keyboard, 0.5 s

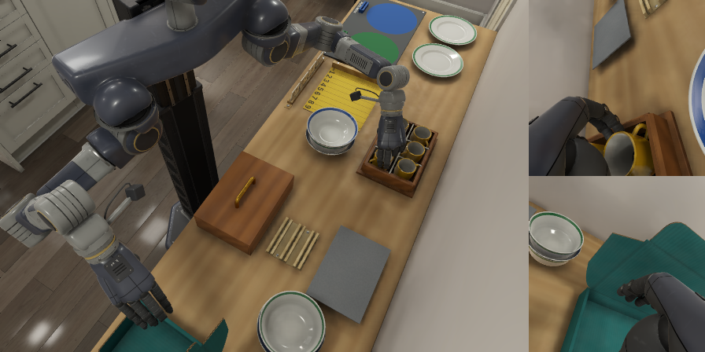R -226 749 217, 0 100 0, 70 0 -72, 96, tips 15 -12 123, 21 106 124, 4 106 125, -13 107 122, -28 104 102. L 366 949 681, 21 98 -4, 18 0 98, 49, tips 14 -14 124, 24 -78 125, 6 -78 125, -10 -43 56, -22 -42 51. Base. Camera 1877, 0 84 54, 100 0 0

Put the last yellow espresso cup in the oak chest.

L> r10 s1 z10 thumb -1 17 1 index 1 -11 1 middle -1 -11 1
